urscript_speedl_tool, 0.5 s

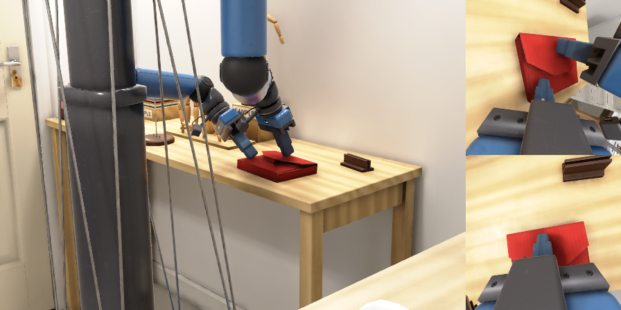R 136 420 1657, 35 90 24, 57 0 -82, 0. L 40 429 1667, 60 73 -34, 18 -53 -83, 0. Base. Camera 470, -1 25 97, 100 2 0

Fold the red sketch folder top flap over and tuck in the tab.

speedl(in_tool([-0.002, 0.000, 0.007, 0.00, -0.09, 0.00]), a=5) # right
rq_move(255) # right
speedl(in_tool([0.000, 0.000, 0.000, 0.00, 0.00, 0.00]), a=5) # left
rq_move(255) # left
set_base([0.000, 0.000, 0.000])
